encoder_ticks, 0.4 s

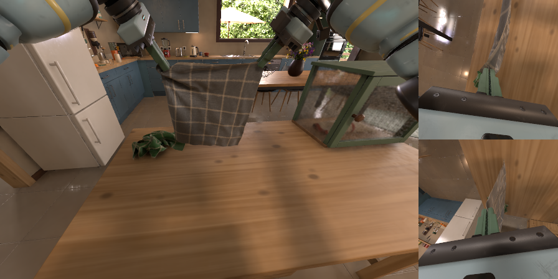R joints 147 25 -70 40 99 -94 -74, 699 -242 1162, 38 43 -82, -91 1 -42, 2. L joints 150 4 -79 31 103 -87 116, 703 52 1160, 37 -41 -83, -91 2 -41, 2. Torso joints 296. Base. Head -8 35. Camera 235 -13 1214, 81 -11 -57, -14 -99 0
3722,2337,1247,2500,3175,976,1209,2,3759,2095,1152,2400,3219,1060,3369,2,296,0,0,2048,1956,2446

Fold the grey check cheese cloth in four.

3674,2432,1256,2702,3185,988,1311,6,3742,2176,1119,2600,3233,1073,3453,0,297,0,0,2048,1957,2447
